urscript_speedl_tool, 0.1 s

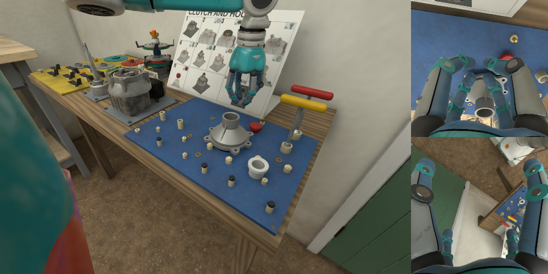R 394 -212 -61, 0 100 0, -68 0 73, 126, tips 0 -73 123, 72 0 123, 0 72 123, -72 0 123. L 98 207 438, 0 100 0, 97 0 26, 19, tips 0 16 123, 16 0 123, 0 -16 124, -16 0 123. Base. Head 47 37. Camera 1090, 0 61 79, 100 0 0

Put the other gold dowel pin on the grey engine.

speedl(in_tool([0.000, 0.000, 0.000, 0.00, 0.00, 0.00]), a=5) # right
rq_move(0) # right
set_thumb([0.000, 0.000, 0.000]) # right
set_index([0.000, 0.000, 0.000]) # right
set_middle([0.000, 0.000, 0.000]) # right
set_ring([0.000, 0.000, 0.000]) # right
speedl(in_tool([-0.073, 0.149, 0.035, 0.00, 0.00, 0.00]), a=5) # left
rq_move(216) # left
set_thumb([0.000, 0.000, 0.000]) # left
set_index([0.000, 0.000, 0.000]) # left
set_middle([0.000, 0.000, 0.000]) # left
set_ring([0.000, 0.000, 0.000]) # left
set_base([0.000, 0.000, 0.00])
set_head([0.00, 0.00])
